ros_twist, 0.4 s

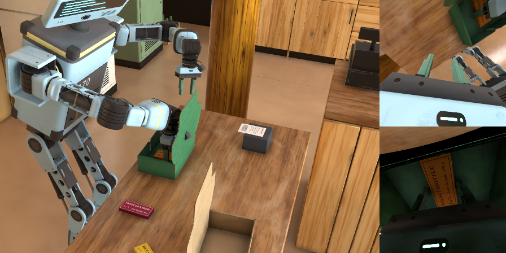R 471 3 21, 0 0 -100, 6 -100 0, 65. L 439 256 201, 1 -21 -98, -67 -73 15, 44. Base. Camera 1094 -1428 1148, -30 79 -53, 93 37 4

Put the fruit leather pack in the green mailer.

right_twist: {linear: {x: -0.001, y: -0.002, z: 0.032}, angular: {x: 0.00, y: 0.00, z: 0.00}}
right_gripper: {position: 0.063}
left_twist: {linear: {x: 0.000, y: 0.000, z: 0.000}, angular: {x: 0.00, y: 0.00, z: 0.00}}
left_gripper: {position: 0.044}
cmd_vel: {linear: {x: 0.000, y: 0.000}, angular: {z: 0.000}}
